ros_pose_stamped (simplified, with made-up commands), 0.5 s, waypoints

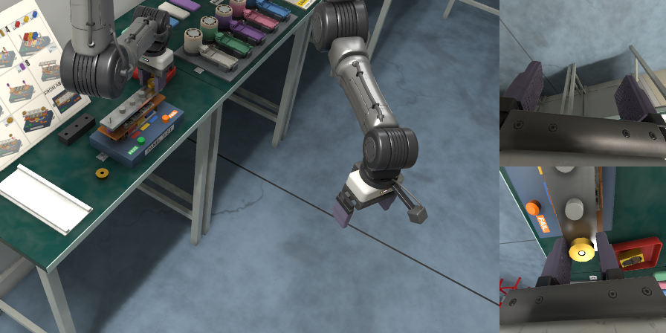R -97 -88 110, 1 0 -100, -84 -55 -1, 34. L 513 105 212, 0 0 -100, 0 -100 0, 94. Base. Camera 906 -474 1022, -53 39 -75, 48 87 12
right_pose: {position: {x: -0.0968, y: -0.0885, z: 0.1099}, orientation: {x: -0.880, y: 0.475, z: -0.002, w: 0.002}}
right_gripper: {position: 0.0343}
left_pose: {position: {x: 0.5127, y: 0.1052, z: 0.2122}, orientation: {x: -1.000, y: 0.000, z: 0.000, w: 0.000}}
left_gripper: {position: 0.0940}
base: {forward: 0.0000, left: 0.0000, turn_left: 0.000}

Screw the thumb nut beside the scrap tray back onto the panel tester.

right_pose: {position: {x: -0.0975, y: -0.0883, z: 0.1099}, orientation: {x: -0.824, y: 0.567, z: 0.002, w: 0.002}}
right_gripper: {position: 0.0158}
left_pose: {position: {x: 0.5123, y: 0.1048, z: 0.2120}, orientation: {x: -1.000, y: 0.000, z: 0.000, w: 0.000}}
base: {forward: 0.0001, left: 0.0000, turn_left: 0.000}
